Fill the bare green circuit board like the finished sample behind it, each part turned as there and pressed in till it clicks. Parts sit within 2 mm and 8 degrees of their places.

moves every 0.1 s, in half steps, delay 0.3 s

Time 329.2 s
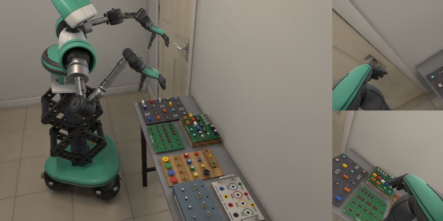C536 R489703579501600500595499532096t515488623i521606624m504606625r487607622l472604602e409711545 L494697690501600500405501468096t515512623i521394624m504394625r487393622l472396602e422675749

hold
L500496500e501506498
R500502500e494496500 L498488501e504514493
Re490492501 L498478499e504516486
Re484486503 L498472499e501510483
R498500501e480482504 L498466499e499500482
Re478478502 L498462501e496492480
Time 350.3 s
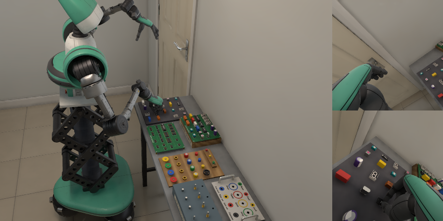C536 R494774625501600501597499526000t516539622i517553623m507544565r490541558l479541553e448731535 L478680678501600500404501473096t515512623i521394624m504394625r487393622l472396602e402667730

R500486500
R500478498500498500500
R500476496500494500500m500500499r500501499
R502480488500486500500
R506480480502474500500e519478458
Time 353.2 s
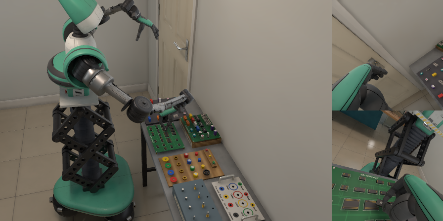C536 R508768579500600493400501507000t515540622i518553623m507545563r490542556l478541551e478701527 L478680678501600500404501473096t515512623i521394624m504394625r487393622l472396602e402667730

R500506496498486500500
R500502498
hold
hold
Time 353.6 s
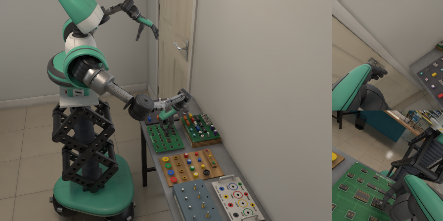C536 R509770576503600491402501480000t515540622i518553623m507545563r490542556l478541551e480700530 L478680678501600500404501473096t515512623i521394624m504394625r487393622l472396602e402667730

R498504500494510496500
R498508498488518494500
R498508498490516496500
R500508498
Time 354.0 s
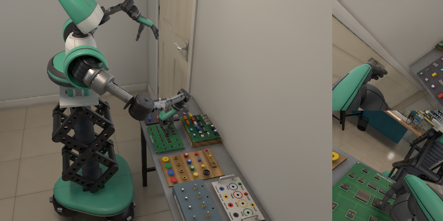C536 R509770576504599490402502479000t515540622i518553623m507545563r490542556l478541551e480700530 L478680678501600500404501473096t515512623i521394624m504394625r487393622l472396602e402667730

R500506500
R500506500
hold
hold
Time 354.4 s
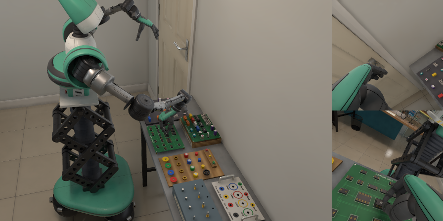C536 R509772575505599484401503487000t515540622i518553623m507545563r490542556l478541551e479700531 L478680678501600500404501473096t515512623i521394624m504394625r487393622l472396602e402667730

hold
R498508500
R498514500
R500520500
R500526500
R500530500
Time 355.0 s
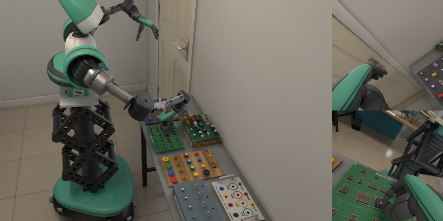C536 R509772575505599485401503487000t515540622i518553623m507545563r490542556l478541551e479701531 L478680678501600500404501473096t515512623i521394624m504394625r487393622l472396602e402667730

R500530500
hold
R500530500
hold
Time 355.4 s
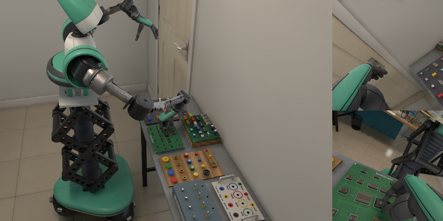C536 R509773576506599484401504487000t516539622i518552623m507545563r490542556l478541551e479701532 L477680678501600500404501473096t515512623i521394624m504394625r487393622l472396602e402667730

hold
R500514500t501511496i501491496m500500501
R500500502t500502499i499499499m500499505r500499504l500500503
R500496502t499493502i498509502m499499509r500498508l501498507
R500496502t499489502i498513502m499501508r500499506l500499505
R500494500t499487503i497514503m500500504
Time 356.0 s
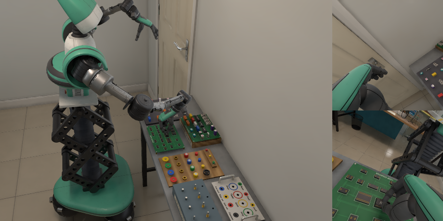C536 R509772576506599484401504487000t516539622i518552623m507545563r490542556l478541551e479701532 L477680678501600500404501473096t515512623i521394624m504394625r487393622l472396602e402667730

R500494500t500492501i498507501m500500502r500500502l500500502
R500490504500502500500t500497500i499502500
R502488510500508500500i500499500m500500502r500500502
R506486520500520500500t500501500r500500502
